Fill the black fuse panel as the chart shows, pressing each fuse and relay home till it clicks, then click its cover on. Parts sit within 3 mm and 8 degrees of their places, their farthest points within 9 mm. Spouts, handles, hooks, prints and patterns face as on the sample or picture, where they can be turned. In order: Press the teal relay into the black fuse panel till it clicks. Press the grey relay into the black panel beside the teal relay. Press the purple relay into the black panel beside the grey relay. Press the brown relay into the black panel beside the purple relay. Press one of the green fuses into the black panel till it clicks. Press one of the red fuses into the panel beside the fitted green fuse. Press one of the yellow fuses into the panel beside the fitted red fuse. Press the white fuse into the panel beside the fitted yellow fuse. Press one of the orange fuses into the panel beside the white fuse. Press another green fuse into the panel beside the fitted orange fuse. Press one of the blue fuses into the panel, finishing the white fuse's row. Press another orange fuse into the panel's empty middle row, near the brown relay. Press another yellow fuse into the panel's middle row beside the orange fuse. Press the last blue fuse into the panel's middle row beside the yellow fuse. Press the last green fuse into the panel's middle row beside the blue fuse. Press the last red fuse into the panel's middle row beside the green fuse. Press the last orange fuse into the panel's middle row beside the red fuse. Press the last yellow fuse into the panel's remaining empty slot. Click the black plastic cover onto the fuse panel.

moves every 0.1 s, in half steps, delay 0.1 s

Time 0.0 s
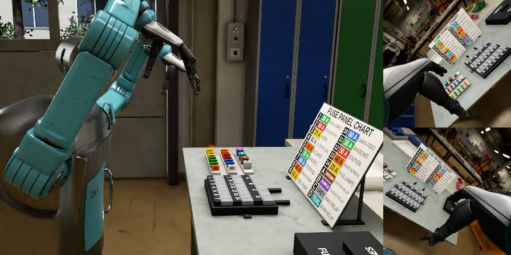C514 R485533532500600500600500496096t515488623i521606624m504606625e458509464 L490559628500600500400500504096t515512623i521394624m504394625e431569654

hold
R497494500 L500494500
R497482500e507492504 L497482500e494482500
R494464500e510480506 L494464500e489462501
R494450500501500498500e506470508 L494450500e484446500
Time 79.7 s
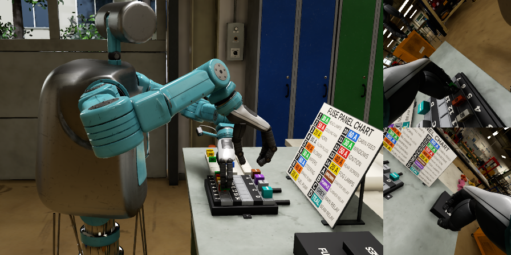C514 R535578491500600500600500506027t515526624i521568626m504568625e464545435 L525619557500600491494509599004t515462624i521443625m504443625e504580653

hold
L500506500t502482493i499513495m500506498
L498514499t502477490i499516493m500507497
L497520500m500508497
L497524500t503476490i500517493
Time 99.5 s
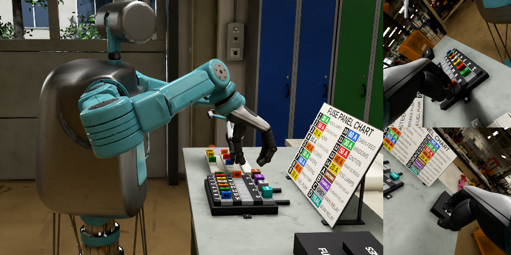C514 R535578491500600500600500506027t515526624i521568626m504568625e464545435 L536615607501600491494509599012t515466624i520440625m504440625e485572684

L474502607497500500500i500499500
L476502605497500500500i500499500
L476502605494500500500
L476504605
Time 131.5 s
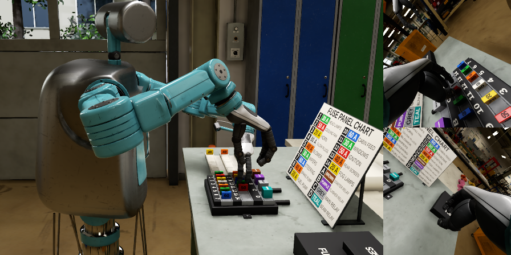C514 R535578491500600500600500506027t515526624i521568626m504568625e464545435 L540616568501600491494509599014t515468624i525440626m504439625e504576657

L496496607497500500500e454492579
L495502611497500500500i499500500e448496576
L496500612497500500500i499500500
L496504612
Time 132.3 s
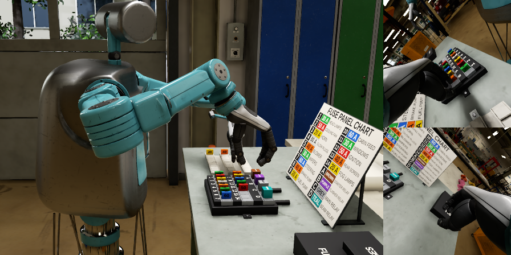C514 R535577491500600500600500506027t515526624i521568626m504568625e464545435 L538615616502599487494513599014t515468624i521438626m504439625e480572688

L497502611497500500500e456480533
L496502612497500500500e460480529
L495502611e465486523
L495504611499502502500e472488518
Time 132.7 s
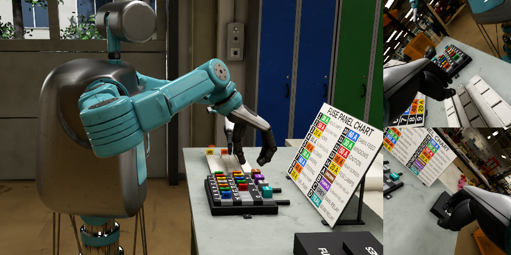C514 R535577491500600500600500506027t515526624i521568626m504568625e464544435 L537615636501599485493515599014t515468624i521438626m504439625e473569693

L496502612497502500500e478488513
L497504611e485490508
L494510608
L494524605500500500500
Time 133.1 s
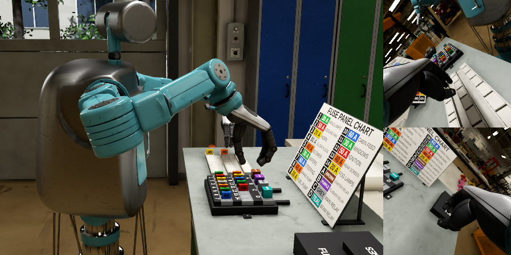C514 R535577491500600500600500506027t515526624i521568626m504568625e464544435 L536616659501599483494517598014t515468624i521438626m504439625e468567696

L496534597
L499538572
L498532546502500501500
L500520521
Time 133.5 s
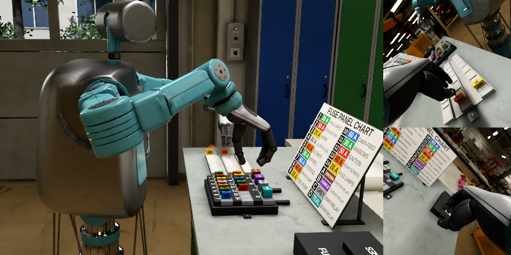C514 R535578491500600500600500506027t515526624i521568626m504568625e464545435 L535622679502598482494518598014t515468624i521438626m504439625e470569695

hold
hold
L500500500
hold
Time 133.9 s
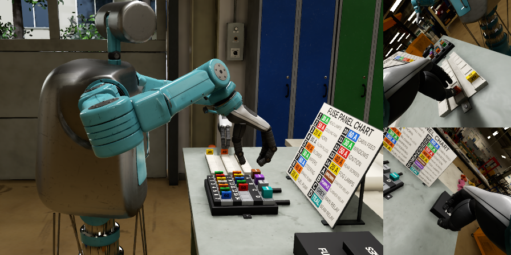C514 R535578491500600500600500506027t515526624i521568626m504568625e464545435 L535624682501598483494517598014t515468624i521438626m504439625e471570694

hold
L500512500
L502524501t500497500i500503500m500503500
L502526501t500495500i500506500m500505500
L500520500t500495500i500506500m500505500
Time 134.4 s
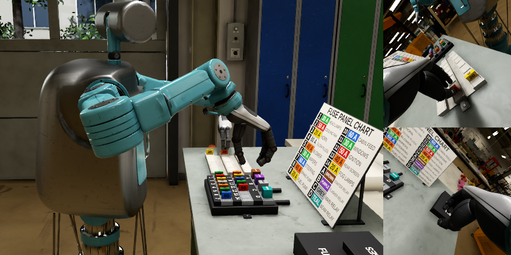C514 R535578491500600500600500506027t515526624i521568626m504568625e464545435 L535627682501599483494517598011t516466624i521440626m504440625e472571693

Lt500495500i500506500m500505500
Lt500497499i500503499m500501499
L500502500t501491497i499507497m501503498
Lt501484494i499510495m501504497
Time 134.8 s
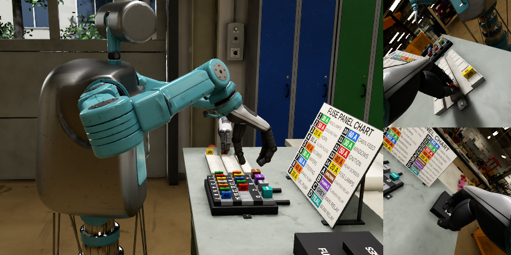C514 R535578491500600500600500506027t515526624i521568626m504568625e464544435 L535629682501599483494517598006t515464625i521444626m504443626e472571692

Lt502483493i499511495m501505497
Lt502483494i499511496m500506498
L500492500
L500480500
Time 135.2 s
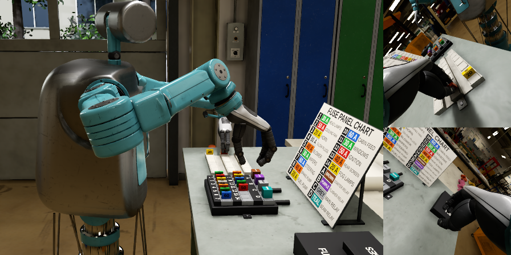C514 R535578491500600500600500506027t515526624i521568626m504568625e464545435 L535629682501599483494517598004t515463624i521444625m504443625e472572692

L500454500
L500434494
L500426469e483468517
L502436439
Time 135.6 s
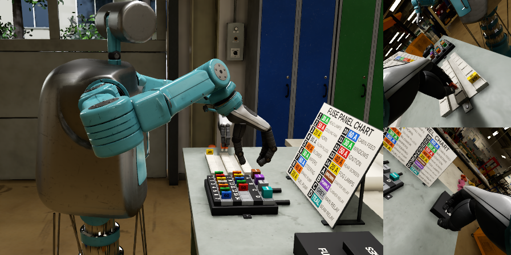C514 R535578491500600500600500506027t515526624i521568626m504568625e464545435 L535621682501599483494517598004t516463624i521444626m504444625e470568694

L504462412
L506486397502500501500
L505500389
L505500389501500498500
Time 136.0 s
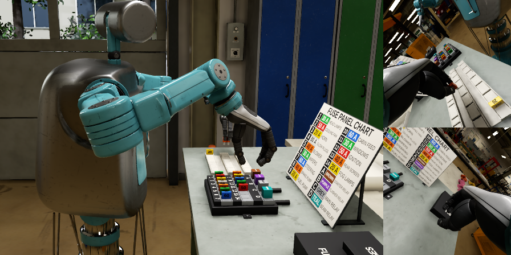C514 R535578491500600500600500506027t515526624i521568626m504568625e464544435 L536612665501599484494516599004t516463624i521444626m504444625e468565696

L505500389501500498500e518506492
L505500389e527506487
L505500389500500500500
L505498389500500500500
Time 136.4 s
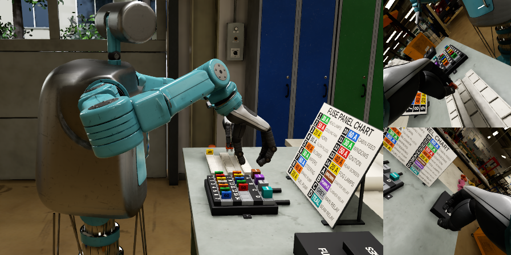C514 R535578491500600500600500506027t515526624i521568626m504568625e464545435 L537612642501599486494514599004t516463624i521444626m504444625e472567694

L505500389503500500500
L505500389
L505500389
L504498390500498500500e552506455
